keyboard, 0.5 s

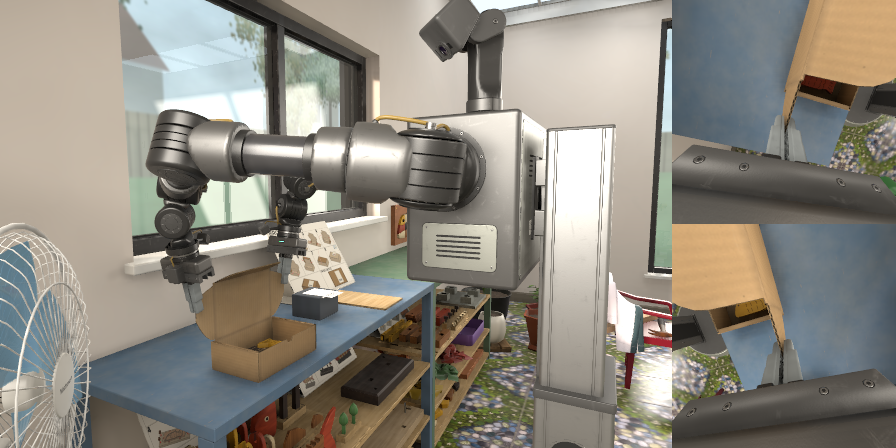R -156 281 1260, -13 98 -18, -82 0 57, 2. L -320 280 991, 11 97 20, 88 0 -47, 2. Base. Camera 447, 0 10 100, 100 1 0

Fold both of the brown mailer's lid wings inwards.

R> d20 s39 e48 x2 L> d44 q48 x2
